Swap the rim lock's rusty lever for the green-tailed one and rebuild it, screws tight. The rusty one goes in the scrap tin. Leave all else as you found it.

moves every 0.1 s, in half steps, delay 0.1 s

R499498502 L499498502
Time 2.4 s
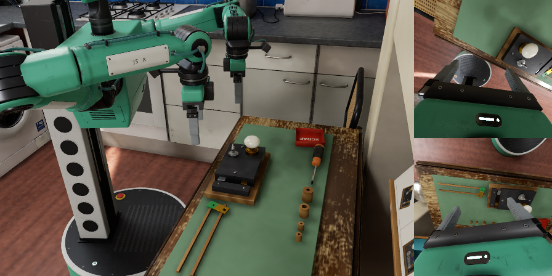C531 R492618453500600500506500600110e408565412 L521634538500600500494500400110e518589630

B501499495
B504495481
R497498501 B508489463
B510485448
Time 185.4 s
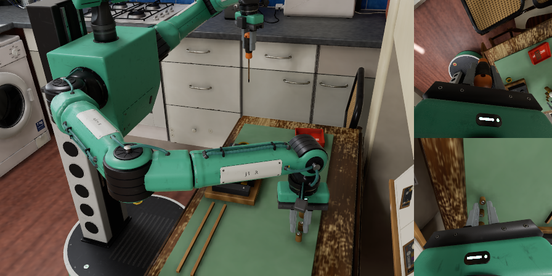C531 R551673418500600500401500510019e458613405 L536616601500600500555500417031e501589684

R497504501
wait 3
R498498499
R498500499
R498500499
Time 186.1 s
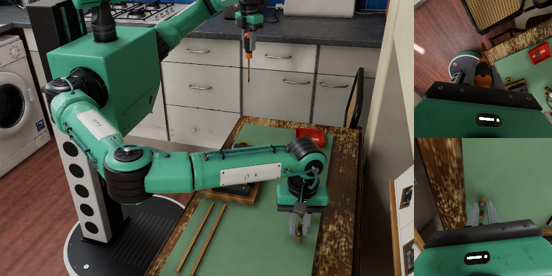C531 R550674418500600500401500510019e458613405 L536616601500600500555500417031e501589684

R498498499501500498481
hold
R498498499500500500500
hold
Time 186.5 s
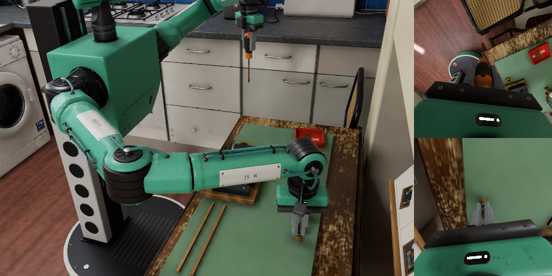C531 R550674418500600501401500510007e458614405 L536616601500600500555500417031e501589684

hold
hold
R497486501
R497468501
R496442502
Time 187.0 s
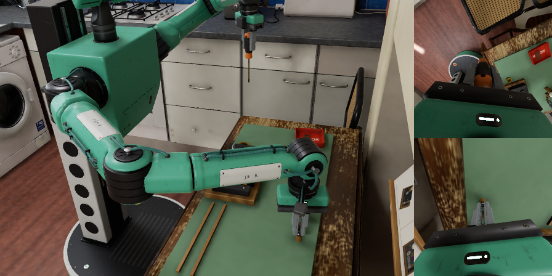C531 R550672418500600500401500510007e458612405 L536616601500600500555500417031e501589684

R495428508500502500500e503466502 Le504500498
R488434530500504500500e502470501
R482454555500508500500e503476502
R475476577500510500500
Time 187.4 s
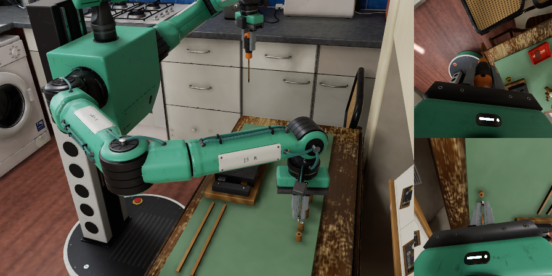C531 R550660421500600500401500512007e458607404 L536616601500600500555500417031e501589684

R471490591502512501500
R470496597502514501500
R468498598500514500500
R467498600500514500500
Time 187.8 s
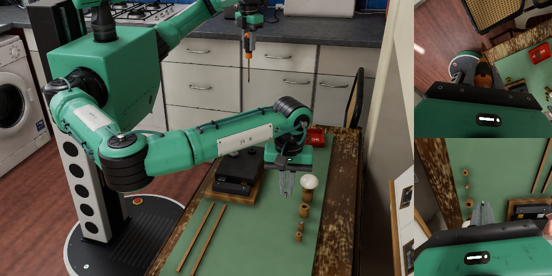C531 R544657442500600500402500522007e458606405 L536616601500600500555500417031e501589684

R467498600502514501500e521498516
R468500598502514501500e524498518
R468498598502514501500e528496523 Le501496498
R468498598502514501500
